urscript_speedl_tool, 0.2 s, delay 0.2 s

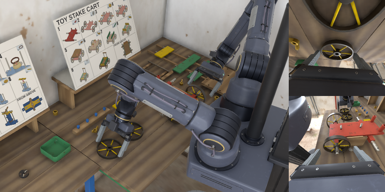R 322 1087 1388, -53 55 -65, -77 0 63, 110. L -73 1147 1059, -34 84 -42, 78 0 -63, 110. Base. Camera 1967, 4 64 77, 100 -6 0

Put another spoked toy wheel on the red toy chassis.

speedl(in_tool([0.000, 0.000, 0.000, 0.00, 0.00, 0.00]), a=5) # right
rq_move(0) # right
speedl(in_tool([0.002, 0.000, 0.004, -0.01, -0.01, 0.00]), a=5) # left
rq_move(93) # left
set_base([0.000, 0.000, 0.00])
